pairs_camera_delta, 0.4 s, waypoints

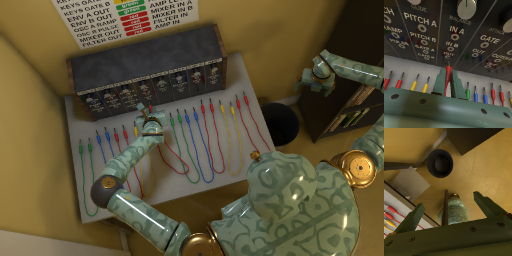R 476 -150 1427, 6 36 93, 97 20 -14, 110. L -163 -70 1424, -13 -46 88, 97 -24 1, 12. Base. Camera 2227, -6 -36 -93

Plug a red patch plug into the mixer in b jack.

R: position x=+0 y=+0 z=+0 | L: position x=-9 y=-24 z=+10 rotation rx=+0.0 ry=+0.1 rz=+0.2 grip=-12
